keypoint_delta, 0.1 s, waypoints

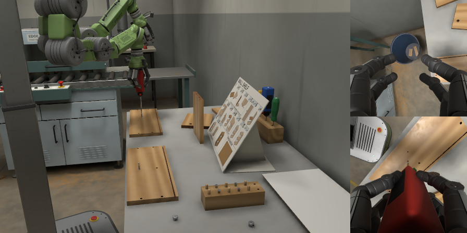R -188 343 1567, 2 100 1, 60 -2 80, 20, tips 20 -17 144, 18 19 145, -18 17 145, -18 -16 144. L -148 141 1828, 39 87 30, -2 34 -94, 40, tips 18 28 147, 18 -28 147, -18 -27 147, -18 28 147. Base. Camera 553, -1 31 95, 100 3 0

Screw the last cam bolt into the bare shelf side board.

R496502504508500512491500489t498532482i501451465m501455467r501545467 L500500500500500500500500500 B500500500
